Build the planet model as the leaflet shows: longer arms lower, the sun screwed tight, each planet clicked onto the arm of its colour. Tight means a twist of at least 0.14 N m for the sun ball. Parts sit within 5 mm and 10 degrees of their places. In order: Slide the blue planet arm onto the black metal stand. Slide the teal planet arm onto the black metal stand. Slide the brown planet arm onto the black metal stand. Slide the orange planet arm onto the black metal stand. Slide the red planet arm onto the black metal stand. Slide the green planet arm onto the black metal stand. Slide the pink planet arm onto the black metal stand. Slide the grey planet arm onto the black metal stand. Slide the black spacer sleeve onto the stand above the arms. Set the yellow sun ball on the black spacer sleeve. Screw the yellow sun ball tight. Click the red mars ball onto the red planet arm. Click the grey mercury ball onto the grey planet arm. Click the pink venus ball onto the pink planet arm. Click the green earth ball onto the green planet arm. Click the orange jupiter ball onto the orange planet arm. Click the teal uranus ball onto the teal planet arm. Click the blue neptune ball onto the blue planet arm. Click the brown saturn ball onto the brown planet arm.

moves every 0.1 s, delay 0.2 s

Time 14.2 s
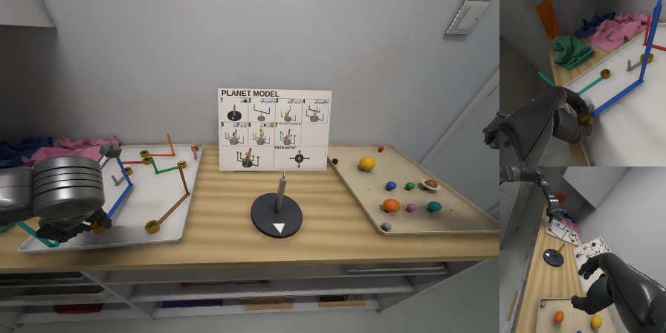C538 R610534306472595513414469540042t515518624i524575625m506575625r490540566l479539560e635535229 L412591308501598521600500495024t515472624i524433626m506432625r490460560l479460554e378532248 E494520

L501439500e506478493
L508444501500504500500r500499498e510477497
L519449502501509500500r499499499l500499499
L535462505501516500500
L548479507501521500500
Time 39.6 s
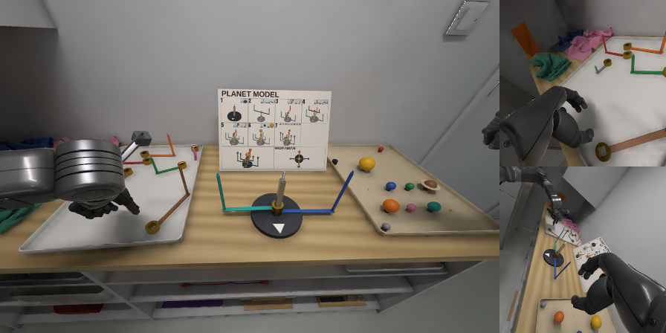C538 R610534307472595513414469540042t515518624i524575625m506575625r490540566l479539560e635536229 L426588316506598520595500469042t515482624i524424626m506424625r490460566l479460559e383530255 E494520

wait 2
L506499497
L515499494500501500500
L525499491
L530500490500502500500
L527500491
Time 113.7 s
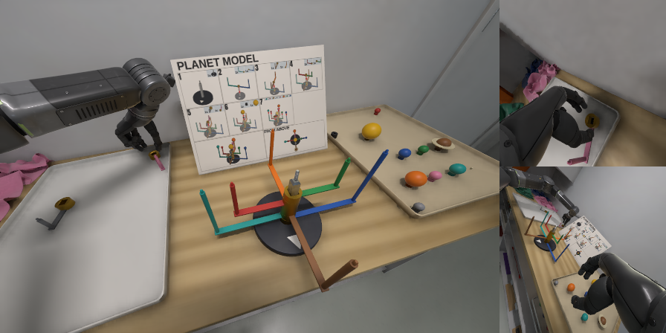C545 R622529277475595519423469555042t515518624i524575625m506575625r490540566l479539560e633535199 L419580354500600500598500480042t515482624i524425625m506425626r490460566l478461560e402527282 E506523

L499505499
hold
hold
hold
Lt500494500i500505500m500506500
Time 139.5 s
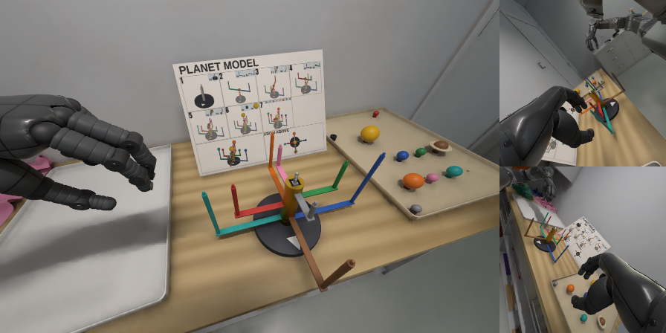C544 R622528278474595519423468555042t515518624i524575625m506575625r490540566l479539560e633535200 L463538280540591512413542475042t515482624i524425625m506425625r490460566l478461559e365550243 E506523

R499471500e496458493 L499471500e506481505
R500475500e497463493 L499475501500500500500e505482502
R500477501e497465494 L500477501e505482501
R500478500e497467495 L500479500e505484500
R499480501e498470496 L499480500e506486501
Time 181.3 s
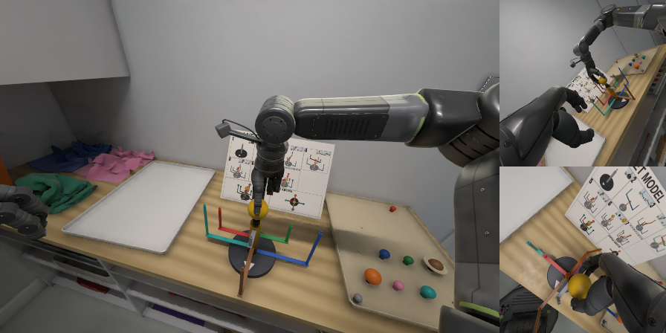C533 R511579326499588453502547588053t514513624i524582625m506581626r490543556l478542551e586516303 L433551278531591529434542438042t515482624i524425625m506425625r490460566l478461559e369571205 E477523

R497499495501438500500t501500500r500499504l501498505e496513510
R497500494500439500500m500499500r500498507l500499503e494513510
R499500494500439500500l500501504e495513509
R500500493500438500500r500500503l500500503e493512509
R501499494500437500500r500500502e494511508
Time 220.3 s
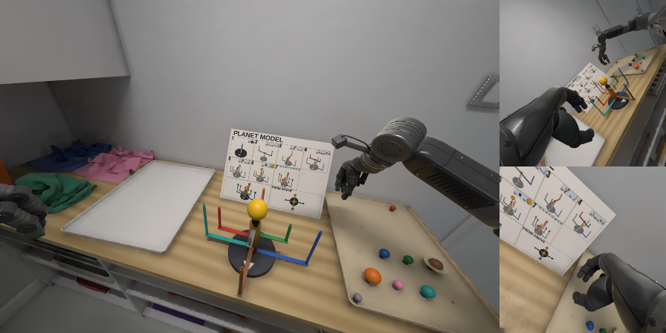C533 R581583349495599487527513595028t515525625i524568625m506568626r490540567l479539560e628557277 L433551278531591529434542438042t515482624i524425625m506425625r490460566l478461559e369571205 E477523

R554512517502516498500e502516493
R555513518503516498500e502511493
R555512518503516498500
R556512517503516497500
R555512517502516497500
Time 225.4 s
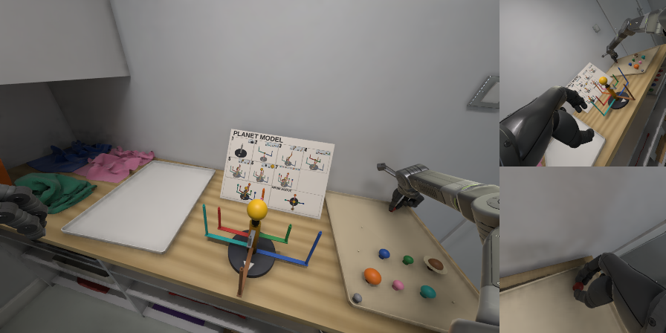C533 R664622376500600500590500544012t515531625i524557626m506560625r490540566l479539560e617552293 L433551278530591529434542438042t515482624i524425625m506425625r490460566l478461559e369571205 E477523

Rt501514496i499494498m500492497r500500497l501501497
Rt501514496r500500497
Rr500500497l500500498
Rt501515495m499492496r500500497l500500498
R499498499m499491496l500500498
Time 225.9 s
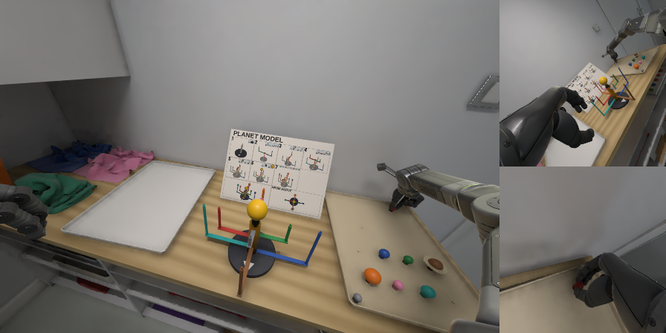C533 R664622376500600500590500544010t516533625i524558625m507559626r490540562l479540556e617552293 L433551278530591529434542438042t515482624i524425625m506425625r490460566l478461559e369571205 E477523

R499493499t501516495r500501497l500501498
R499486499l500501498
R499474499i499494498l500501498
R499463499t501516495m500490496r500501499
R499451499i498493498l500501499
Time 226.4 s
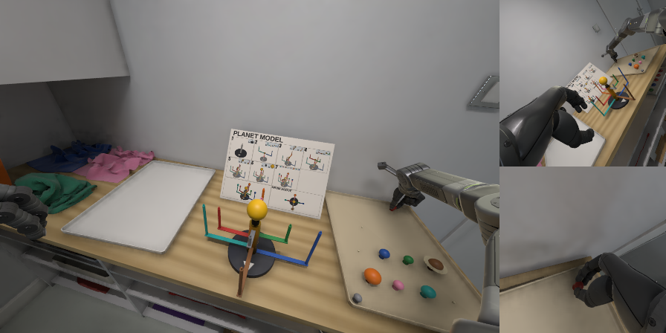C533 R664620376500600500590500544009t516534624i524558625m506559626r490541558l478541552e617551292 L433551278530591529434542438042t515482624i524425625m506425625r490460566l478461559e369571205 E477523

R499443499t501517494r499501499
R497441498500499500500t501518494m499489495r499501499
R493441497e501487494
R481447494500497500500r500501499
R467457490499496500500i499492497
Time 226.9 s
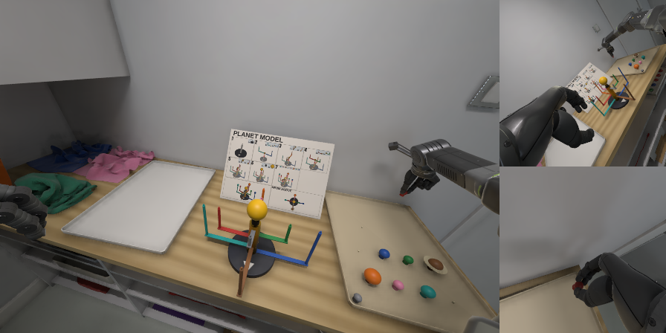C533 R664597376500600501590500544009t516534625i523558625m506559626r490542556l478542551e619545289 L433551278531591529434542438042t515482624i524425625m506425625r490460566l478461559e369571205 E477523

R454472487499494500500
R447485485500493500500
R443494484500492500500
R441496484500491500500
R440497484499491500500
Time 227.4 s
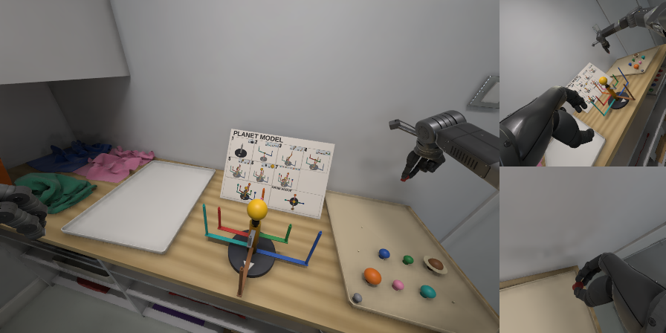C533 R647579372500600501586500551009t516534625i524558625m506559626r490543556l478542551e624545281 L433551278531591529434542438042t515482624i524425625m506425625r490460566l478461559e369571205 E477523

R440497484499491500500
R441496484499492501500
R440497484499492501500
R440497484500492501500
R441497484499492501500t500517494i498493497m500488494
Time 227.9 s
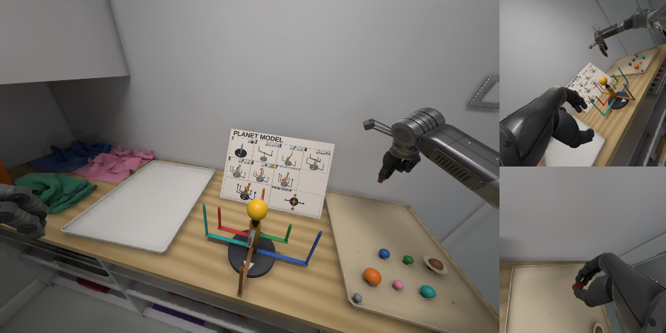C533 R618577365501600501578499563009t516534625i524558625m506559626r490543556l478542551e627551278 L434551278530591529434542438042t515482624i524425625m506425625r490460566l478461559e369571205 E477523

R441497484499491501500
R441497484499491501500e489473508
R440498484500491501500e486472510
R440498484499492501500e482468512
R440497484499492501500e479467513
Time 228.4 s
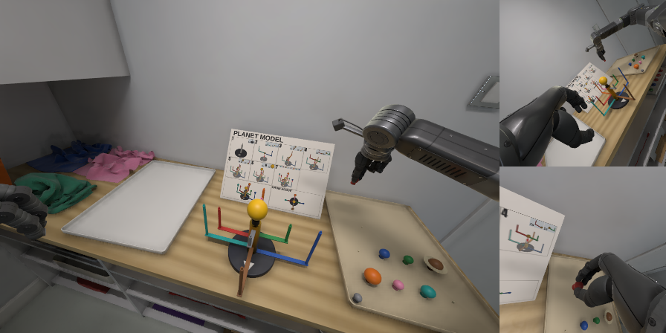C533 R590575358501600501568499573009t516534625i523558625m507559626r490543556l478542551e624540280 L434551278530591529434542438042t515482624i524425625m506425625r490460566l478461559e369571205 E477523

R440497484499492501500
R440497484500491501500
R441497484500491501500i499494498
R441497483499491501500
R442497483499492501500
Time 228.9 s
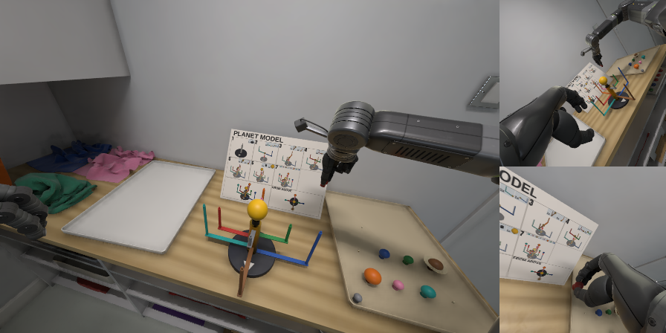C533 R561573351501600501557499582009t516534625i523558625m507559626r490543556l478542551e613524286 L433551278530591529434542438042t515482624i524425625m506425625r490460566l478461559e369571205 E477523

R442497484499492501500
R442497484500492501500e459479515
R442496484500492501500e459487518
R442496484500492501500e461499524
R443496485499492501500e461505525
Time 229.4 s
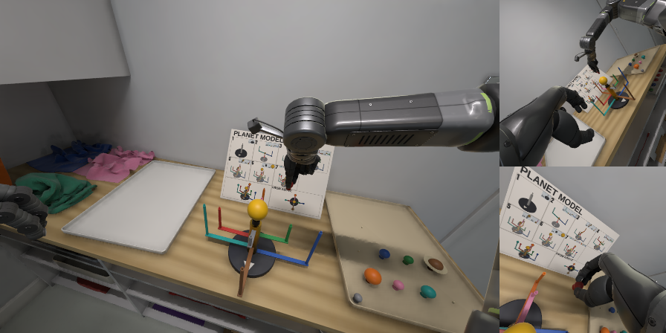C533 R532572343501600501545499589009t516534625i524558625m507559626r490543556l478542551e594510293 L434551278530591529434542438042t515482624i524425625m506425625r490460566l478461559e369571205 E477523

R447497486499492501500m499487493e462508523
R461497489500494501500e470507517
R476498492500496500500e481509513
R484498494500497501500e488516515
R484499494500497500500e487533525
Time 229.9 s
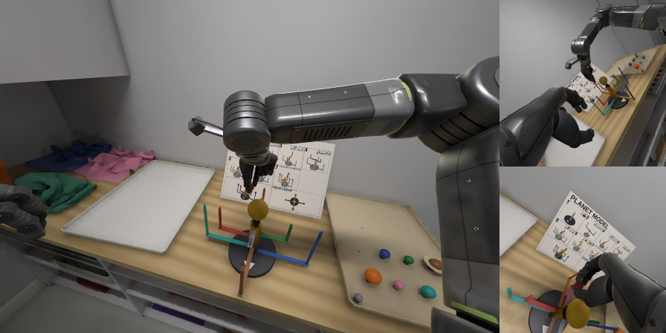C533 R505571336501600500533499594009t516534625i524558625m507559626r490543556l478542551e575511304 L434551278531591529434542438042t515482624i524425625m506425625r490460566l478461559e370571205 E477523

R485498496500497500500e485555535
R491499498500499501500e489554530
Re494531515
hold
hold
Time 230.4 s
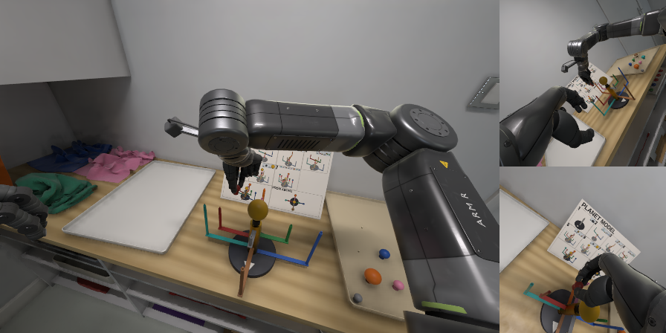C533 R497570334501600500529500596009t516534625i524558625m507559626r490543556l478542551e568529317 L434551278531591529434542438042t515482624i524425625m506425625r490460566l478461559e370571205 E477523

hold
R501500500
Ri499495498m498486492
hold
hold
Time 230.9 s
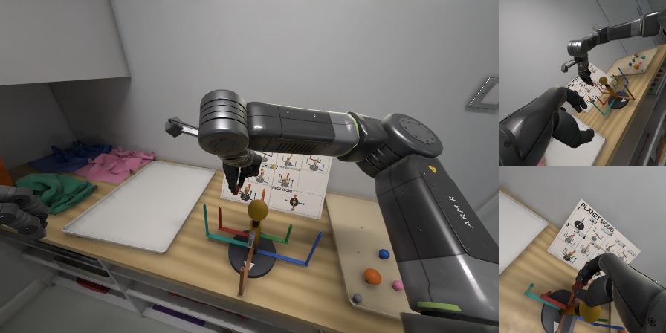C533 R497570334500600501529500596009t516534625i524558625m507559626r490543556l478542551e568531318 L434551278531591529434542438042t515482624i524425625m506425625r490460566l478461559e369571205 E477523

R503500499
hold
hold
hold
R500499499500496500500e502496498
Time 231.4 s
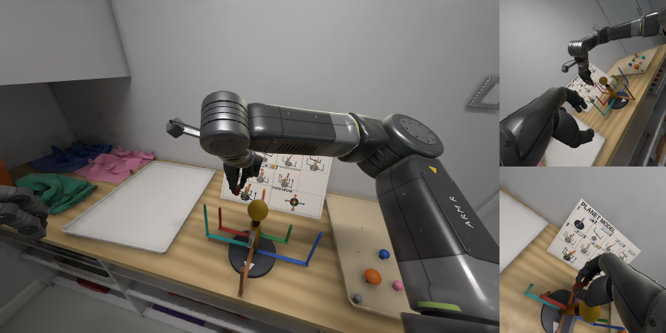C533 R497571334500600500529500596009t516534625i524558625m505558625r490543556l478542551e568531317 L434551278531591529434542438042t515482624i524425625m506425625r490460566l478461559e369571205 E477523

R498499499500491500500e506491495
R496499498500484500500e510487492
R494500497500478500500e514485490
R491498496500473500500e516487490
R490498496500470500500e516498495
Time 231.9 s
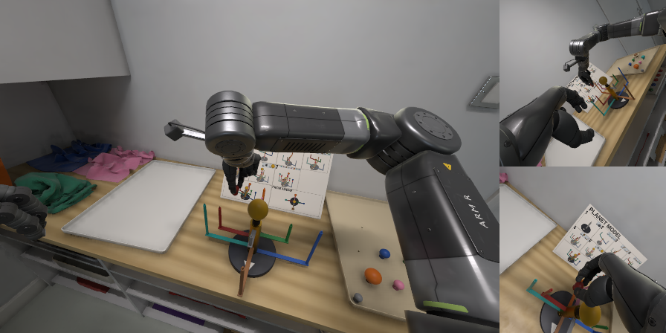C533 R496570334500600500514500599009t516534625i524558625m505558625r490543556l478542551e571527315 L434551278531591529434542438042t515482624i524425625m506425625r490460566l478461559e370571205 E477523

R490500496500469500500e516508499
R490500497500469501500t499517494i499495499m501487493e515513501
R490500496500469501500e514509499
R490500496500470500500e513503497
R491504497500473500500e511504498
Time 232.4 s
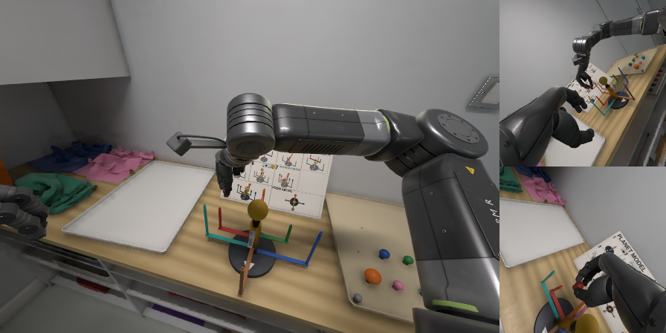C533 R490571332500600500463500593009t516534625i524558625m506558625r490543556l478542551e578527313 L434551278531591529434542438042t515482624i524425625m506425625r490460566l478461559e369571205 E477523

R493508497500478500500e508504499
R497512498500487501500e506503499
R500512499500495501500e504501499
R501508499e501501500
R501503499
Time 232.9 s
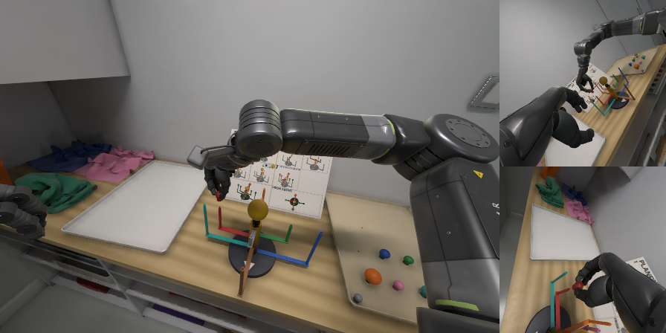C533 R486575331500600500432500573009t515534625i524557625m507559626r490543556l478542551e582529312 L434551278531591529434542438042t515482624i524425625m506425625r490460566l478461559e369571205 E477523

hold
hold
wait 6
R500504499502500499500
R500509499504500499500
R500511499
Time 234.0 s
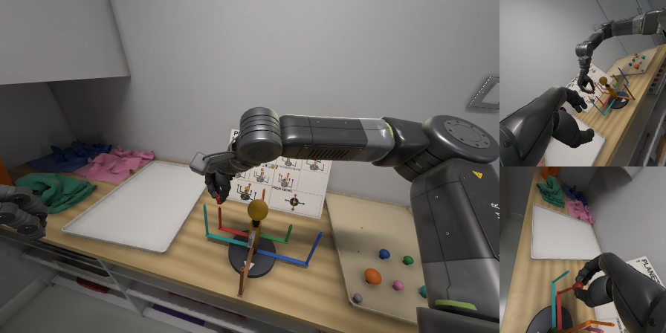C533 R486576331500600500432500574009t515534625i524557625m507559626r490543556l478542551e583529312 L434551278531591529434542438042t515482624i524425625m506425625r490460566l478461559e369571205 E477523

R500509499
R501507500
R501505499
R501502499501500500500
Rt501517495i499496499
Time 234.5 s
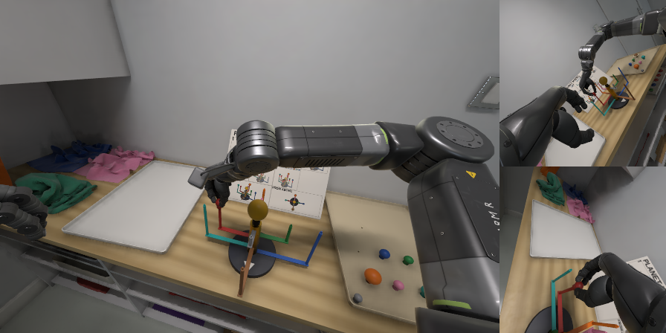C533 R486581331501600504432498573009t515534625i524557625m507559626r490543556l478542551e582530313 L434551278531591529434542438042t515482624i524425625m506425625r490460566l478461559e369571205 E477523

hold
R501499500
hold
R500501500499500499500
R499504500499500498500
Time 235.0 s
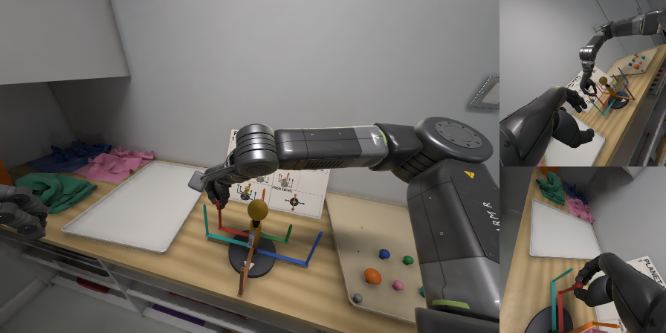C533 R486582331501600504432498573009t516534625i524557625m507559626r490543556l478542551e582530313 L434551278531591529434542438042t515482624i524425625m506425625r490460566l478461559e369571205 E477523

R498506500499500497500
R499508500500500497500
R500510500500500497500
R501511500
R502511500499500498500
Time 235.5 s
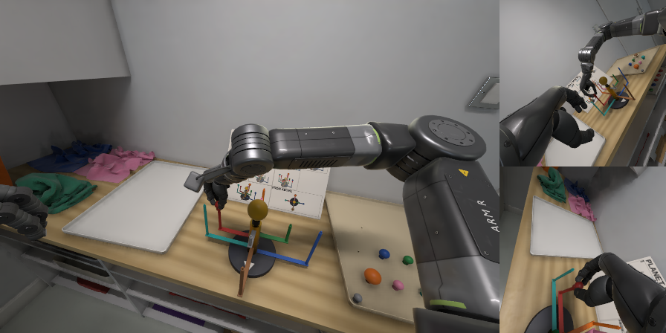C533 R485583332504600504432500573009t515533625i524557625m507559625r490543556l478542551e579530314 L434551278531591529434542438042t515482624i524425625m506425625r490460566l478461559e369571206 E477523

hold
R502509500
hold
R503509500499501499500
hold
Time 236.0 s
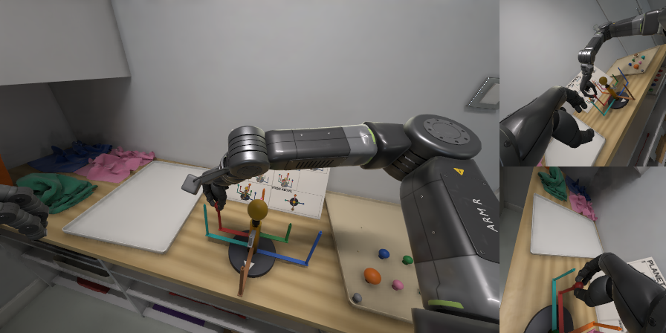C533 R484584332506600504432501573009t515533625i524557625m507559625r490543556l478542551e578529315 L433551278531591529434542438042t515482624i524425625m506425625r490460566l478461559e369571206 E477523

hold
R503506499t501513496i499498499m499490495
R503504499t500504499i500499500m500496499
R503502500t500499500i500501500m500501500
R503499500t500499500i500501500
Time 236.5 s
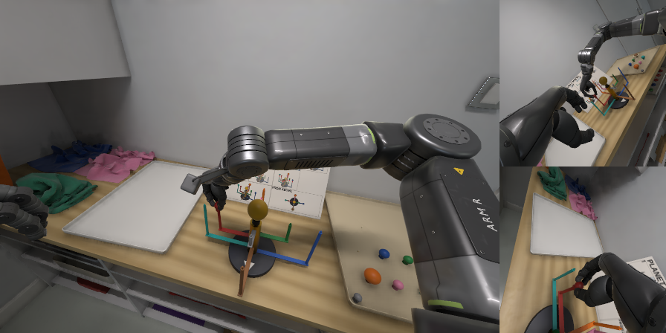C533 R485584332506600503432502574010t515533625i524558625m506559625r490543556l478542551e578529315 L434551278531591529434542438042t515482624i524425625m506425625r490460566l478461559e369571206 E477523

R502492499t500498500i500502500m500502500e501500500
R502482499t500498500i500503500m500503500
R501468500t500495500i500506500m500506500r500499501l500499501
R504458498500499500500i500508500m500506500r500499502
R516459493500497501500t500497499i500506500r500498506l501498505
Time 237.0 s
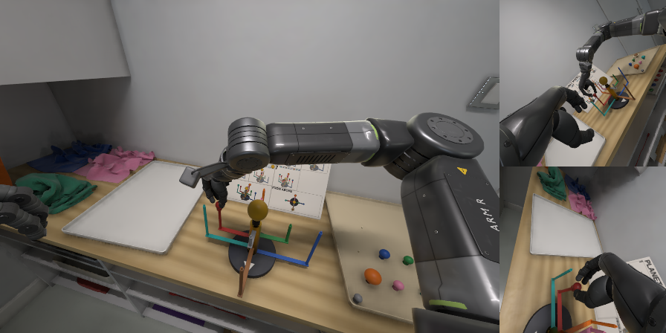C533 R485580332507600503433503574016t515530625i524560625m507562625r490543556l478542551e578529314 L434551278531591529434542438042t515482624i524425625m506425625r490460566l478461559e369571205 E477523

R531468487500495501500r500499504l501499503e532500487
R545481483500492501500l501499506e547512484
R554492480500490502500r500500502e556522479
R558499478500490502500l500499504e559527473
R559501477500490502500r500500502l500500502e558534469
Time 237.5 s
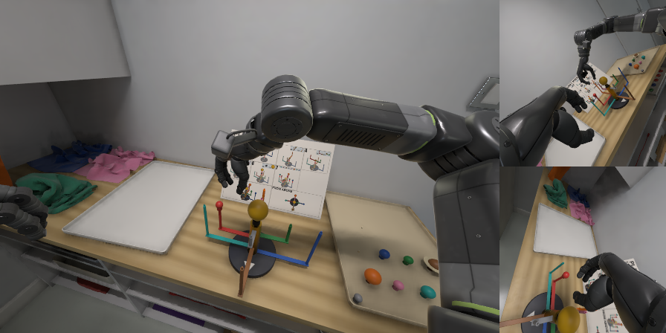C533 R498565327505600504427501568026t515526624i524567625m507567625r490541561l479540557e590526308 L434551278531591529434542438042t515482624i524425625m506425625r490460566l478461559e370571205 E477523

R558500477500489501500r500500502
R558501477499489501500r500500502
R558500477499489501500r500500502
R557500477499489501500r500500502
R557500477499489501500
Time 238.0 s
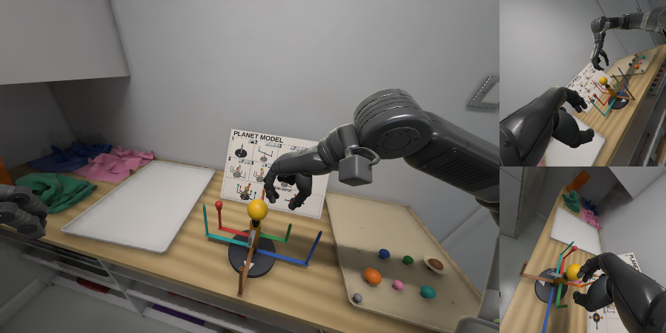C533 R526565315500600504416498553026t515526624i524567625m507567625r490541564l478539560e617542291 L433551278531591529434542438042t515482624i524425625m506425625r490460566l478461559e369571205 E477523

R557501477499490502500
R557501477499490502500
R557501478499489501500e511541461
R557500478498489501500e506535465
R555503479498490500500e503530468
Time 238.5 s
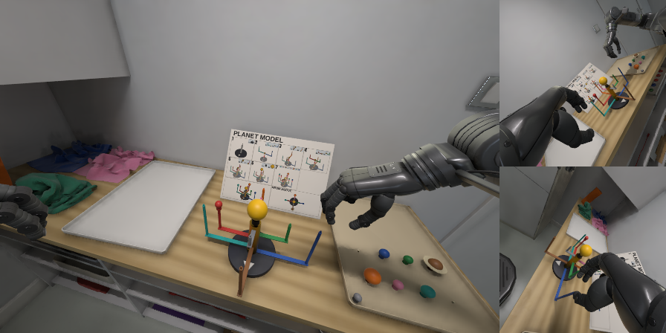C533 R554565304496600504407494537026t515526624i524567625m507567625r490541566l478539560e631565269 L433551278531591529434542438042t515482624i524425625m506425625r490460566l478461559e369571206 E477523

R550515481499491500500e500534466
R540531485499492500500
R524544491
R510552496
R501556499
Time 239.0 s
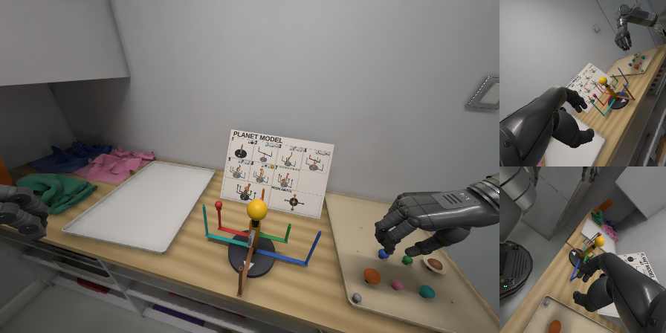C533 R578574295493600502403493523026t515526624i524567625m507567625r490541566l478539560e632583251 L433551278531591529434542438042t515482624i524425625m506425625r490460566l478461559e369571206 E477523

R499555500e487526468
R500554500e487522467
R500549499
R500537500500500500500
R499524500
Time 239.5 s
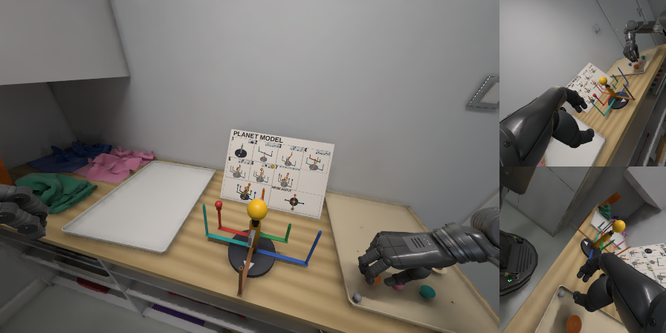C533 R579601294493600501403493522026t515526624i524567625m507567625r490541566l478539560e626598234 L433551278530591529434542438042t515482624i524425625m506425625r490460566l478461559e369571206 E477523

R500512500
hold
hold
hold
hold
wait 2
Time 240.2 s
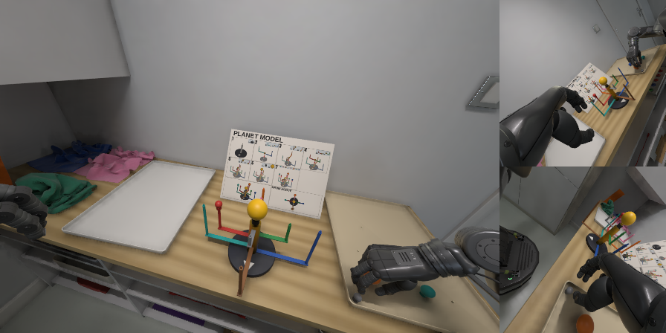C533 R579610294493600501403493522026t515526624i524567625m507567625r490541566l478539560e622602228 L433551278531591529434542438042t515482624i524425625m506425625r490460566l478461559e369571206 E477523

R498499502
hold
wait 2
R499505501t500502500i500497500m500497500
R499511501i500499500m500498500
R499516502t500507498i499496499m500496498r500500498l501500499
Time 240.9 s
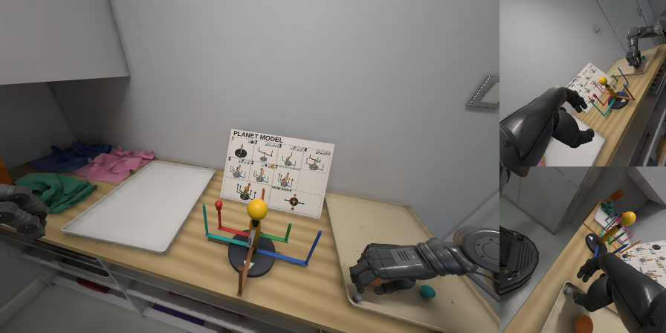C533 R579610294493600501403493522026t515526624i524567625m507567625r490541566l478539560e623602228 L433551278530591529434542438042t515482624i524425625m506425625r490460566l478461559e369571206 E477523

R499518502t500502500i500498500m500499500r500499500l501500500
R499516501t500504499i500497499m500497499
R500512501t501508498i499496499m499495499r500500498l500500498
R500506500t500498500i500501500m500501500r500501500l500499500
R500502500t500502500i500499500m500499500r500501500l500500499
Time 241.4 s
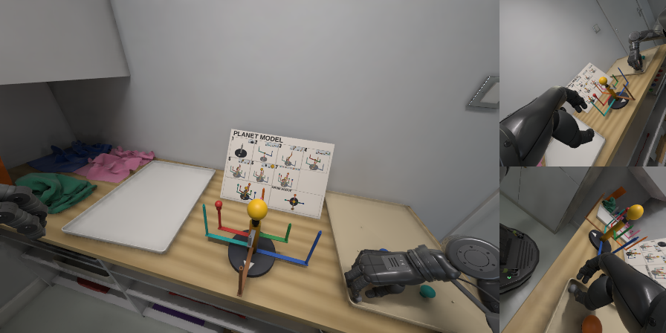C533 R578618295493600501403493522016t515532623i524563625m507563624r490540566l479539559e621604226 L433551278530591529434542438042t515482624i524425625m506425625r490460566l478461559e369571206 E477523

Rt499495502i501502501m500503501r500500502l500500501
Rt500501500i500500501m500499500r500500501
Rt500497501i500501501m500502501l500500501
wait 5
R501502500
R501505499
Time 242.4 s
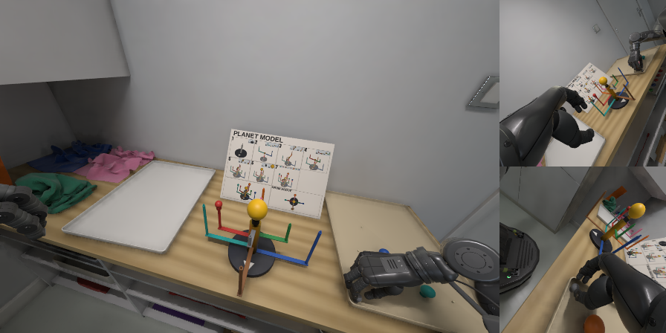C533 R579619295493600501403493522018t515530624i524563626m506564625r490540566l479539559e620605225 L433551278530591529434542438042t515482624i524425625m506425625r490460566l478461559e369571206 E477523

R501506499
R500506500501499500500
R500505500
R500504500
R500502500
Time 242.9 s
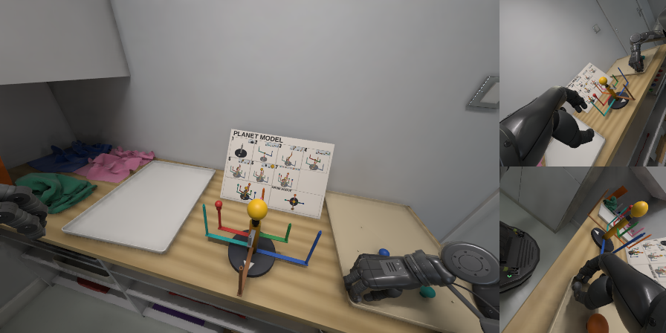C533 R579622295493600502403493521018t515530624i524563626m506564625r490540566l479539559e619605224 L433551278530591529434542438042t515482624i524425625m506425625r490460566l478461559e369571206 E477523

hold
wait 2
Rt500504500i500494500m500495500
hold
Rt500504500i500494500m500495500
Rt500499500i500493499m500494499
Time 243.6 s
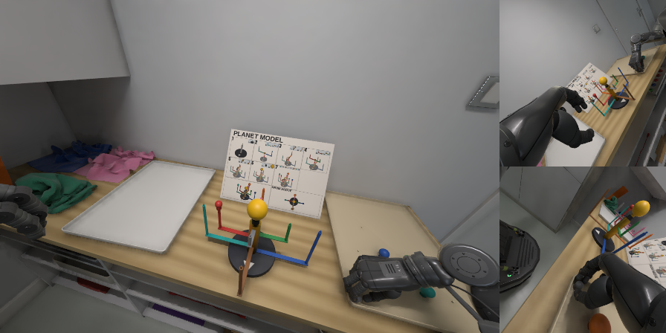C533 R579623295493600502403493521014t515532624i524560626m506561626r490540566l479539559e619606223 L433551278530591529434542438042t515482624i524425625m506425625r490460566l478461559e369571206 E477523

Rt500503499i500497499m500498499
Rt501511497i499496498m500497498r500500498l500500498
Rt502519494i498495497m499495497r500500497l501500497
Rt502518494i498493497m499493497r500500497
Ri498492497m499492496r500500497l501501497
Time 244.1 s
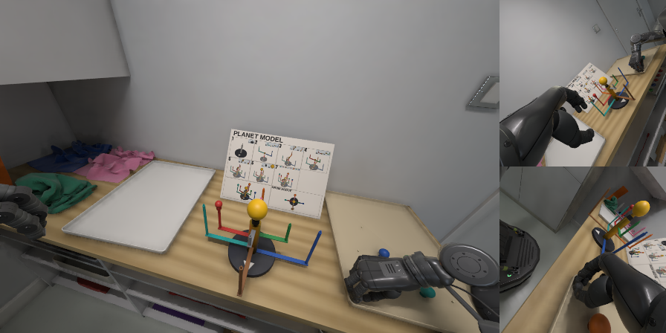C533 R579623295493600502403493521008t515534624i524556625m506558625r490540565l478539558e619606223 L433551278530591529434542438042t515482624i524425625m506425625r490460566l478461559e369571206 E477523

Rt501515495r500500497
Rr500500497l500500498
Rr500500497l500500498
hold
Rr500501497l500501498
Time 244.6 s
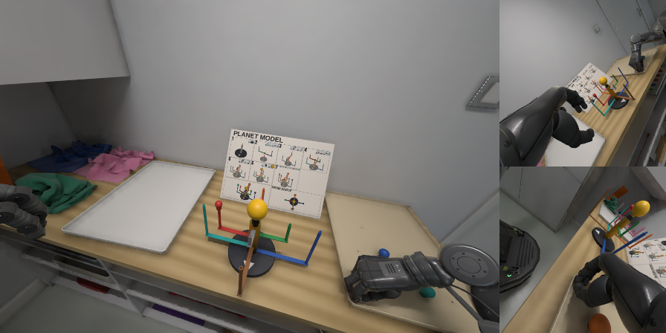C533 R579623295493600502403493521007t515535624i523556625m505558625r490540560l479540554e619606223 L433551278530591529434542438042t515482624i524425625m506425625r490460566l478461559e369571206 E477523

R500495501
R500488500
R499477500r499501499l500501499
R498467500
R493458502499498500500
R485453504499496500500r500501499
